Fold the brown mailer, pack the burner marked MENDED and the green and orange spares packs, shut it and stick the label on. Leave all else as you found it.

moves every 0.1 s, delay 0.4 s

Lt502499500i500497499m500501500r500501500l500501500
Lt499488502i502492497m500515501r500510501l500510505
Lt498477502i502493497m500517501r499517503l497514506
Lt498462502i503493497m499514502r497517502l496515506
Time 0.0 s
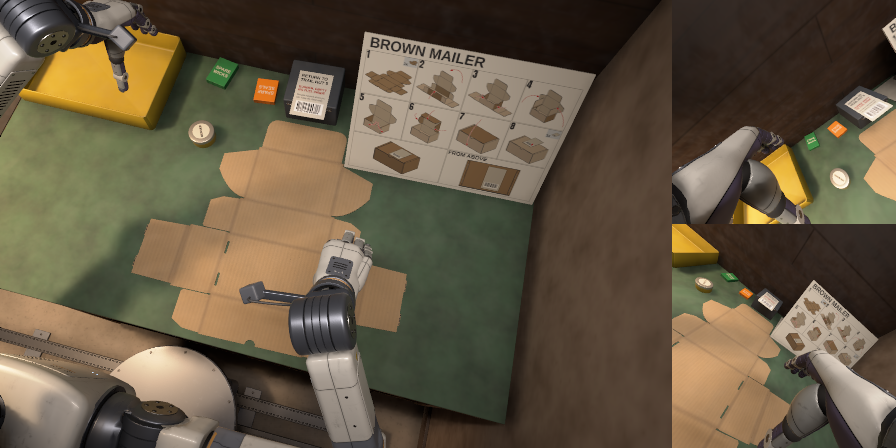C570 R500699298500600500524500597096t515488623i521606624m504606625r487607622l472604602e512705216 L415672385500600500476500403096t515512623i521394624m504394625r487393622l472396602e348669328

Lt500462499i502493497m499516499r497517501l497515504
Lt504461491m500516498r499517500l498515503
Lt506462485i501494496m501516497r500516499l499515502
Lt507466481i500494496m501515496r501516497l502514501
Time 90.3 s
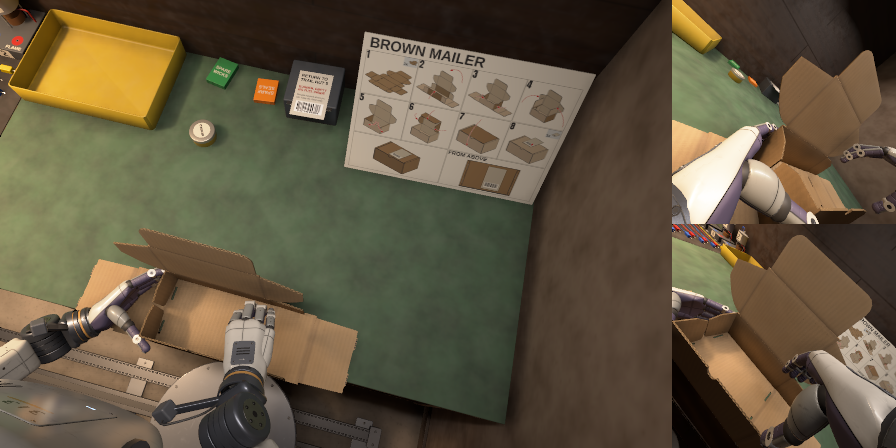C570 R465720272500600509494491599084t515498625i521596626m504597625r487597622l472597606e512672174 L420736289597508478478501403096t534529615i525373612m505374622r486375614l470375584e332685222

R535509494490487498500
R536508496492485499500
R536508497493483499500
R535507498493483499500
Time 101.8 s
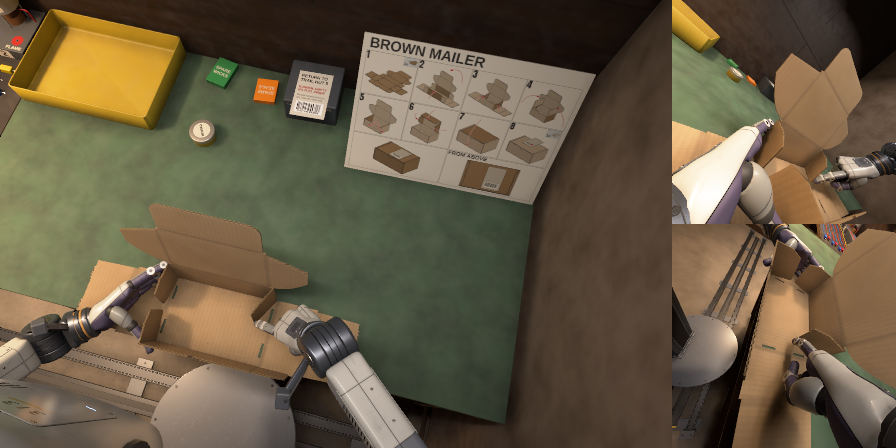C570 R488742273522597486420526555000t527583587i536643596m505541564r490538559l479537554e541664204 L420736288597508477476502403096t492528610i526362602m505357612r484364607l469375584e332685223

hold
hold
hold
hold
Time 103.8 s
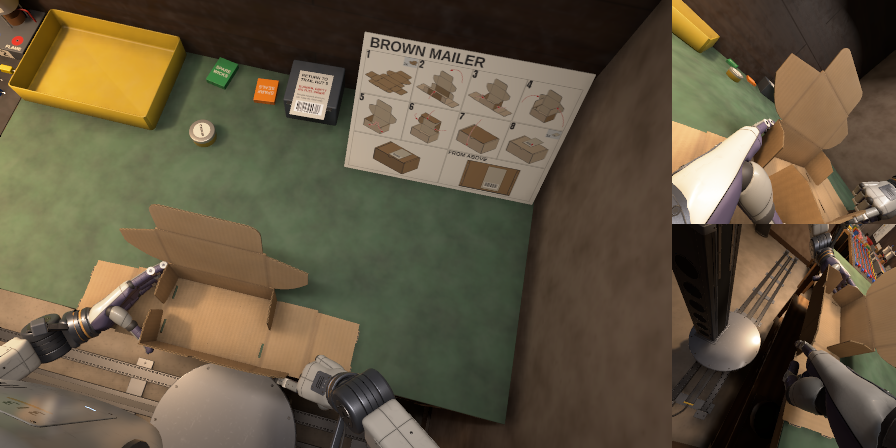C570 R499741253524597491410526536000t527583587i527643597m505541564r490538559l479537554e552641199 L420736288597508476476502403096t492528610i526362602m505357612r484364607l469375584e332685223

R476498523500494500500i492502497
R471499516500494500500i494504495
R468501507500494500500i499503497
R468503499500494500500i505502498
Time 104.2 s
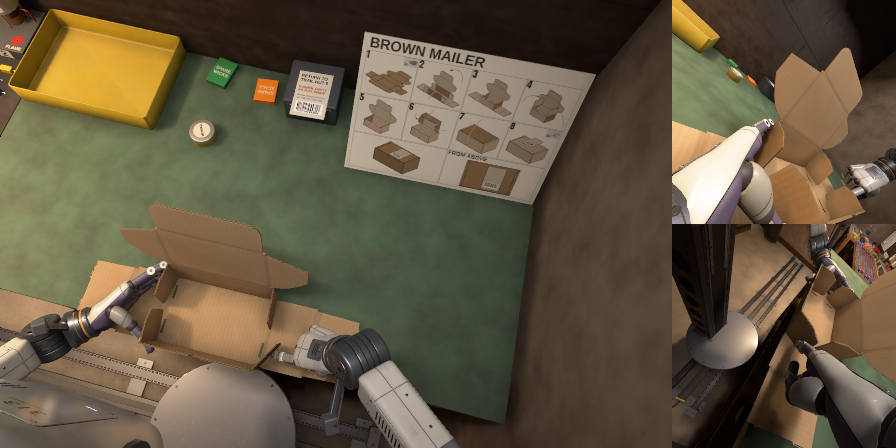C570 R496740266525597492408526528000t527583587i527642598m505541564r490538559l479537554e549651204 L420736289597508477477502403096t492528610i526362602m505357612r484364607l469375584e332685223

R474503492500495500500i511501500
R482503489i512500500
R490502492i512498501
R499501498i507498502
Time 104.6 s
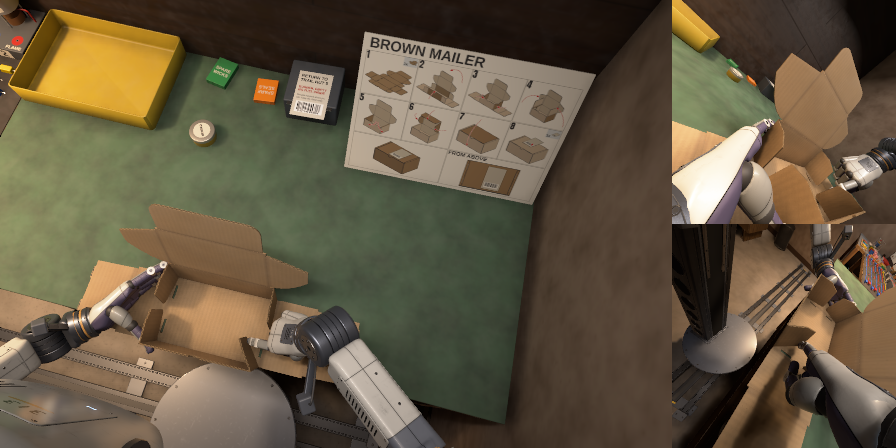C570 R484740271526597495405526519000t527583587i521644596m505541564r490538559l479537554e543662210 L420736289597508477477502403096t492528610i526362602m505357612r484364607l469375584e332685223

R512499506499501501500i504498501
R526497512499503500500i500498501
R535497509500505500500i492502497
R537499499500507500500i488502497
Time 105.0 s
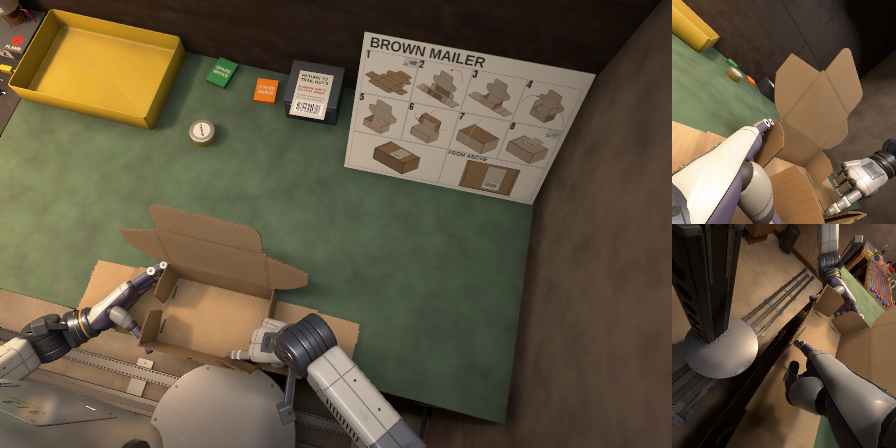C570 R478740268526597496405526517000t527583587i530643597m505541564r490538559l479537554e540666210 L420736288597508476476502403096t492529610i526362602m505357612r484364607l469375584e332685223

R534500488500507500500i494502499
R528501482500507500500i500500501
R516501487
R506501495i502499501
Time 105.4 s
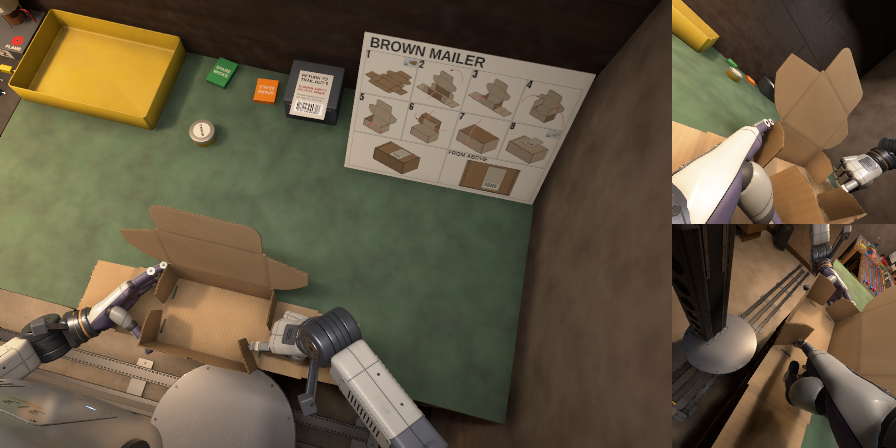C570 R489739271525597494406526522000t527583587i528643596m505541564r490538559l479537554e544661210 L420736288597508476476502403096t492529610i526362602m505357612r484364607l469375584e332685223

hold
Ri501500500
hold
Re497504497
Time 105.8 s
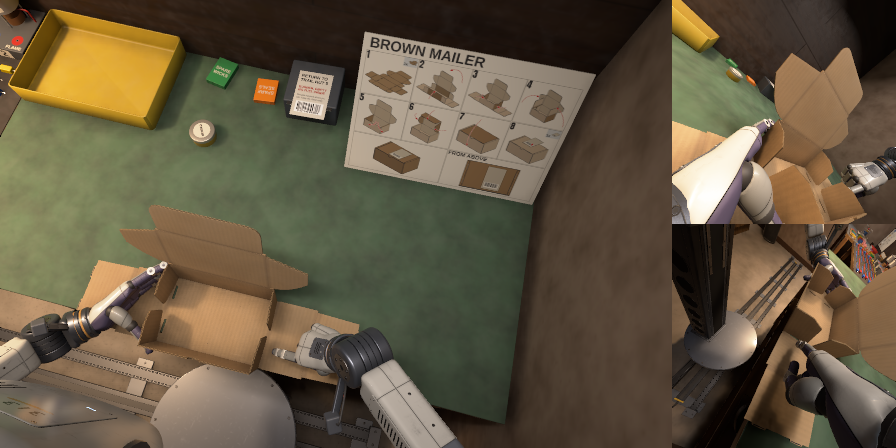C570 R498740265524597492408525530000t527583587i526644597m505541564r490538559l479537554e550650205 L420736288597508476476502403096t492529610i526362602m505357612r484364607l469375584e332685223

Re494508492
Re490512488
Re487514485
Re485516484
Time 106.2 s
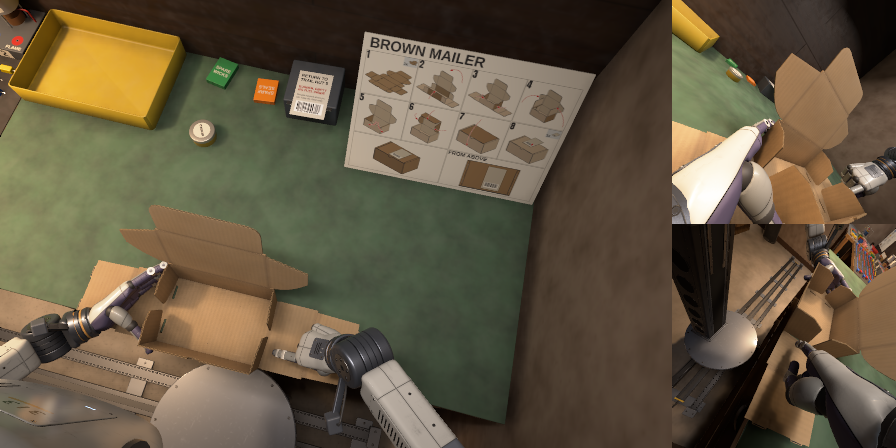C570 R498740265524597492408526529000t527583587i527644597m505541564r490538559l479537554e550650204 L420736288597508476476502403096t492529610i526362602m505357612r484364607l469375584e332685223

Re483517485
Re487513489
hold
hold
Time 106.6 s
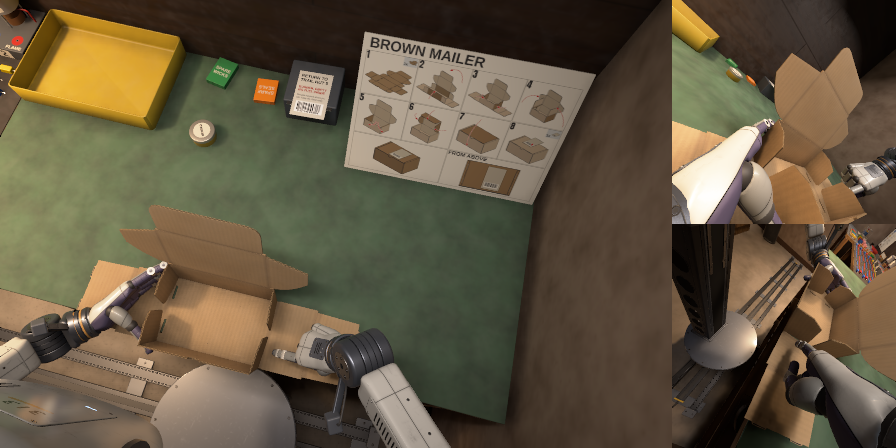C570 R498740265524597492408525529000t527583587i527644597m505541564r490538559l479537554e546654200 L420736288597508476476502403096t492529610i526362602m505357612r484364607l469375584e332685223

hold
R505504486502507503500
R509507471503514507500
R511508463504517508500
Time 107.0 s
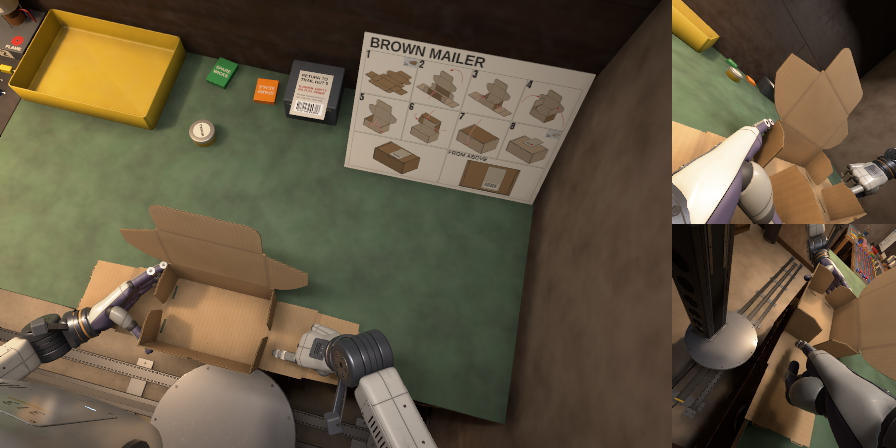C570 R498740265524597492408525529000t527583587i527644597m505541564r490538559l479537554e541659195 L420736288597508476476502403096t492529610i526362602m505357612r484364607l469375584e332686223

R511508464505516508500e506462474
R507512465505516509500e502469478
R503517467505515509500e498480482
R499524469506514509500e489495479
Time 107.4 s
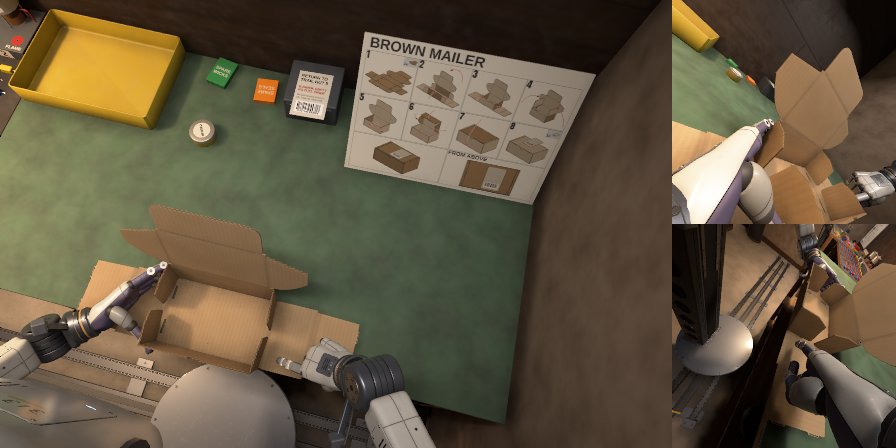C570 R500741257517598492411519542000t527583587i527644597m505541564r490538559l479537554e543653190 L420736288597508476476502403096t492529610i526362603m505357612r484364607l469375584e332685223

R497529473507513507500
R497530486506512506500
R497527501505509505500
R500516514503505503500
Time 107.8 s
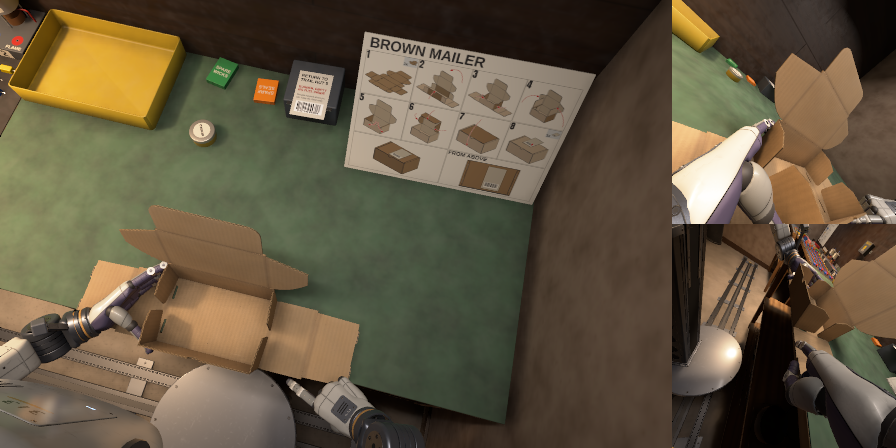C570 R502747243503600497421504562000t527583587i527644597m505541564r490538559l479537554e544640180 L420736288597508476476502403096t492529610i526362603m505357612r484364607l469375584e332685223

R503505519e501510509
R505498518e511501512
R504494514e512497510
R502490510e511494506
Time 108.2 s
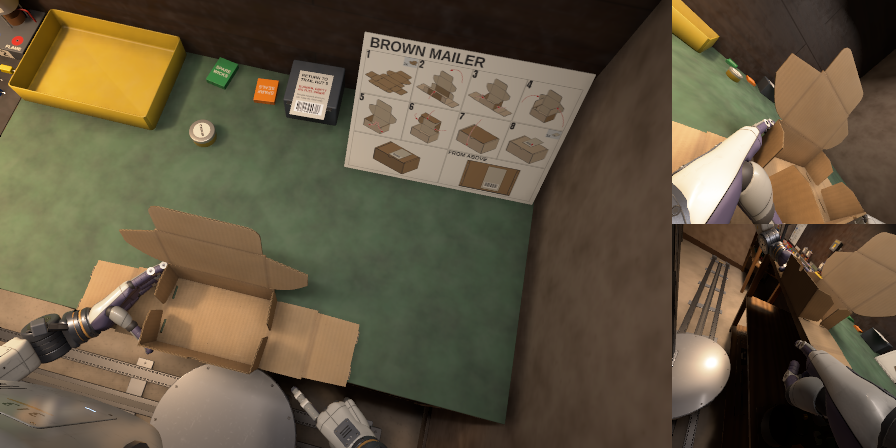C570 R501759238494600506432492573000t527583587i527644597m505541564r490538559l479537554e530650168 L420736288597508476476502403096t492528610i526362603m505357612r484364607l469375584e332686223

R503487507e511490504
R507485503500500500500i499501498e509486500
R514483500500499500500i498502496e507485498
R520482497500498500500i497503495e507482496 Lt492497499
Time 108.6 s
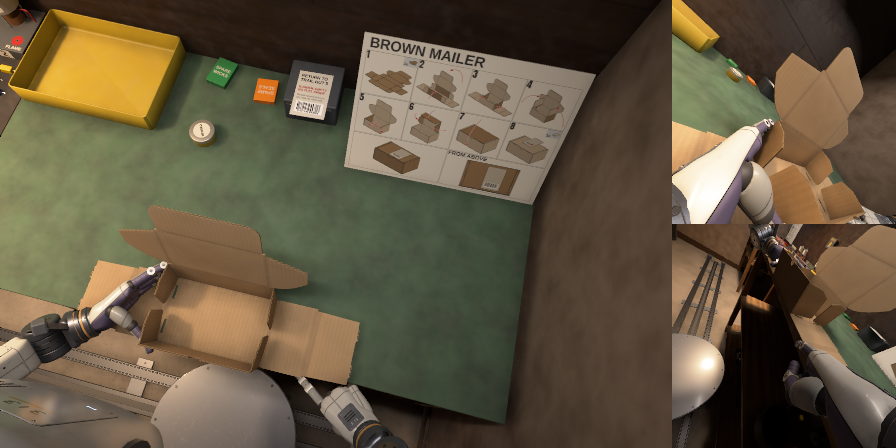C570 R502758245494600506433491573000t527583587i527643598m505541564r490538559l479537554e532652172 L420736288597508477476502403096t492528610i526362602m505357612r484364607l469375583e332685223

R523480496500497500500i496505494 Lt488496497
R520478498500497500500i496502499 Lt487495497
R513476500500497500500i497498504 Lt490494498
R500474504500496500500i500496506 Lt493495498
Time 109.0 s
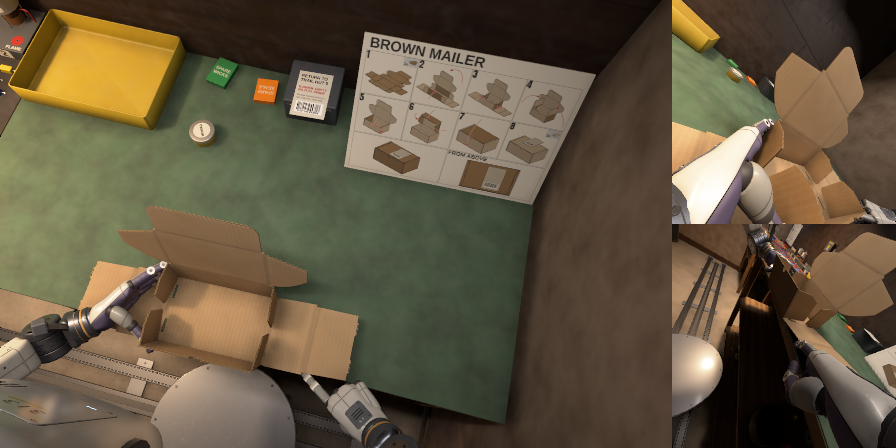C570 R507751245494600506432491572000t527583587i527642597m505541564r490538559l479537554e535647172 L420736289597508477477502403096t492528610i526361602m505357612r484364607l469375583e332686223

R490473508500495500500i503496505 Lt496497499
R486474513500493500500i507499501e509488507
R486477518499491500500i509504494e506498507
R486481523499488499500i508504494e508506514 Lt507503503
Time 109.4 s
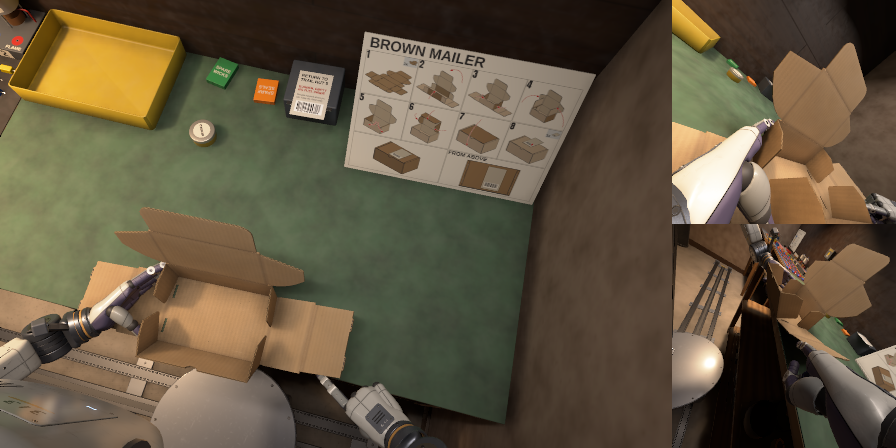C570 R514742244494600506428492569000t527583587i523643598m505541564r490538559l479537554e539638171 L420736289597508477477502403096t477524606i526361602m505357612r484364607l469375583e332686223

R486483527498486498500i503504494e515506525 Lt512504505
R485486528498486498500i496505493 Lt512503505
R483488529499486498500i489506492 Lt512500505
R483491526499487498500i489506492 Lt511498505
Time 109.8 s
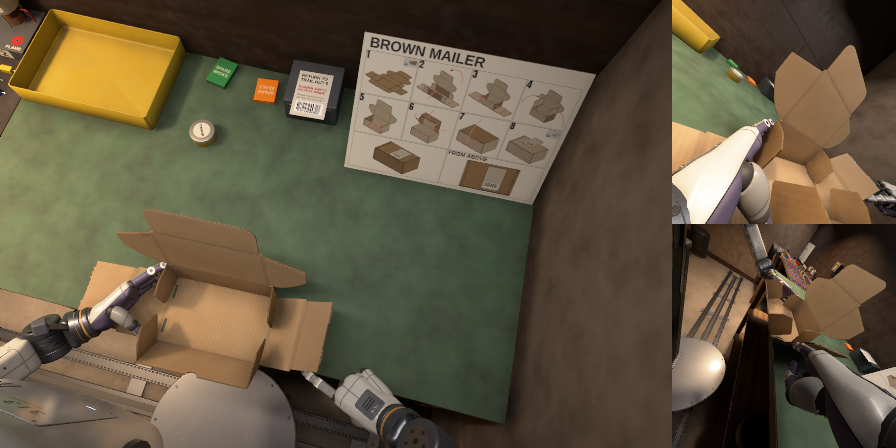C570 R508731250494600505421492560000t527583587i531641600m505541564r490538559l479537554e543633174 L420736289597508477477502403096t475523604i526362603m505357612r484364607l469375583e332685223

R484492525499488498500i488501499 Lt509498505
R485495524499489498500i493496506
R486496523499489498500i500496506
R491498515i509495507
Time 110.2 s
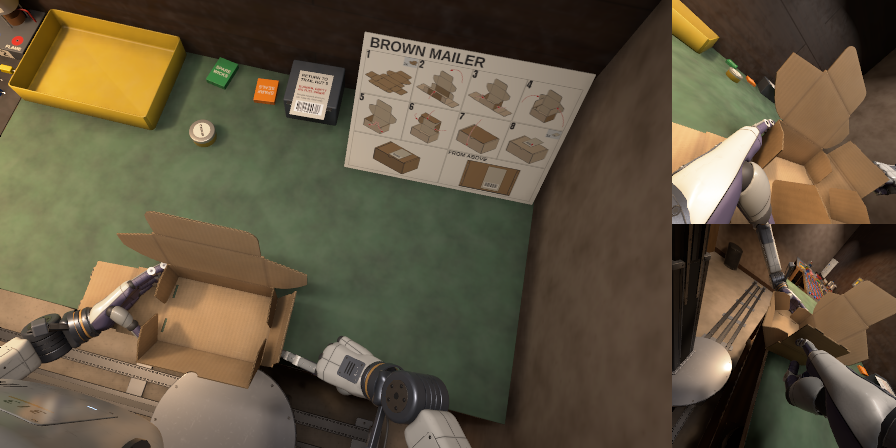C570 R501725261497600502410496542000t527583587i526646593m505541564r490538559l479537554e550635187 L420736288597509477476502403096t483528606i526362603m505357612r484364607l469375583e332685223

R497499507500498500500i511495506
Ri511496504
Ri512499500
Ri508504494
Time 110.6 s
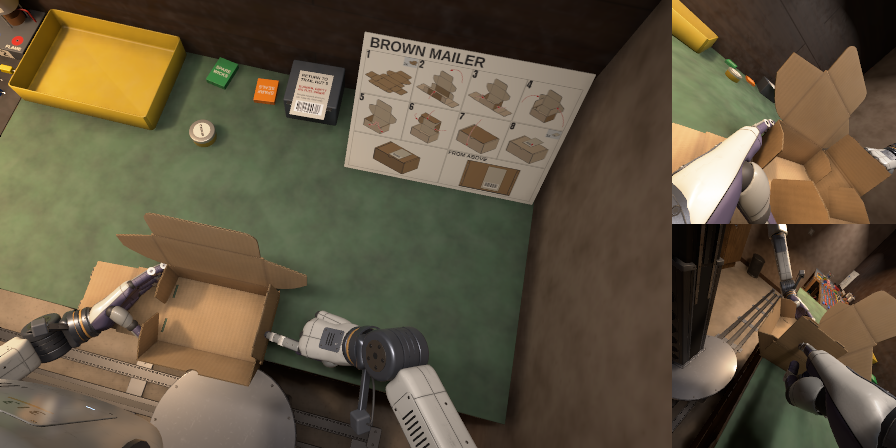C570 R495723270500600500404500527000t527583587i520643597m505541564r490538559l479537554e549646196 L420736288597509476476502403096t484527607i526362603m505357612r484364607l469375583e332686223

Ri501509489 Lt517505503i498505505m500501501r500501501
Ri491509489
Ri489509488 Lt517505503i497505505
Ri488504494 Lt517501504i497505505
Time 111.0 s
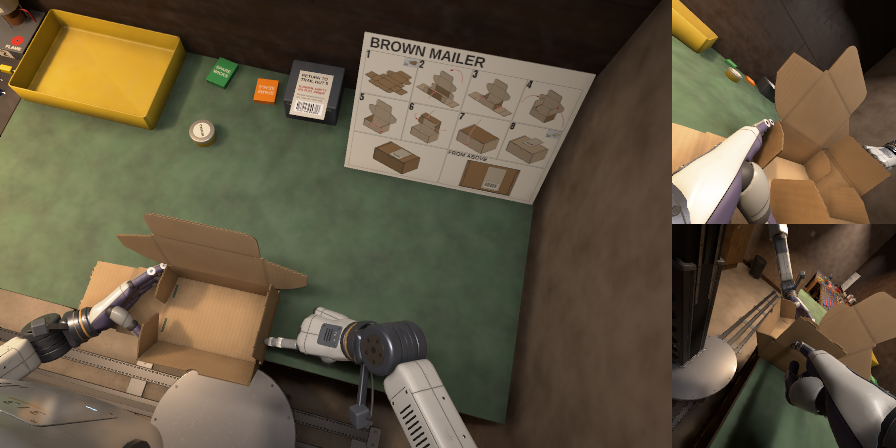C570 R495723271500600500404500527000t527583587i534639602m505541564r490538559l479537554e549648197 L420736288597509476476502403096t484526607i526362603m505357612r484364607l469375583e332686223

Ri488499501 Lt517500505i497506506
Ri492496506 Lt517499504i498509508
Ri499496506 Li499511509
Ri510494509
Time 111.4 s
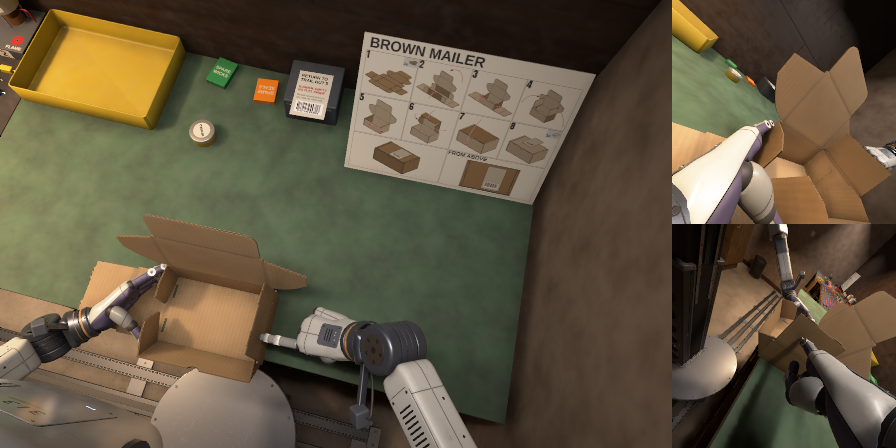C570 R495723271500600500404500527000t527583587i527649589m505541564r490538559l479537554e549648197 L420736288597508476476503403096t495532608i525363604m505358612r484365607l469375583e332686223

Ri511490511
Ri511492509
Ri506499500
Ri501504495
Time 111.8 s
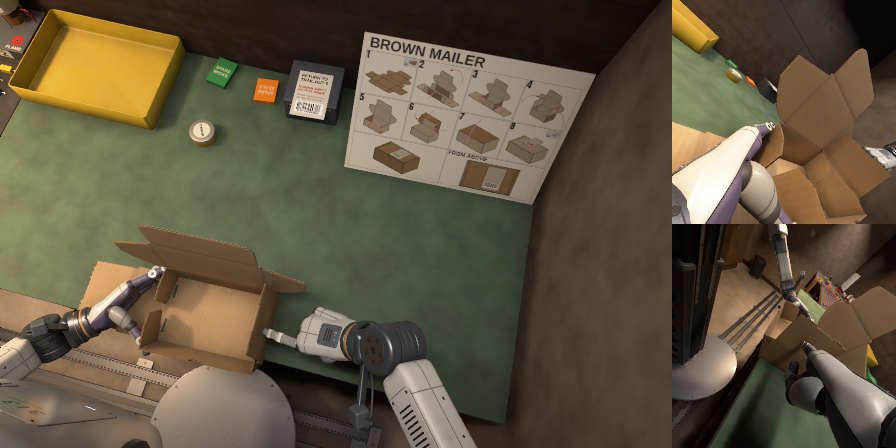C570 R495723271500600500404500527000t527583587i519645594m505541564r490538559l479537554e549648197 L420736289597508477476503403096t508533611i524366607m505358613r484365607l469375584e332686223

Ri496506493
Ri491508490 Lt512498503i500498498m500499499r500499499
Ri489510487 Lt505495505
R499500501i490509487 Lt505495505i501497497
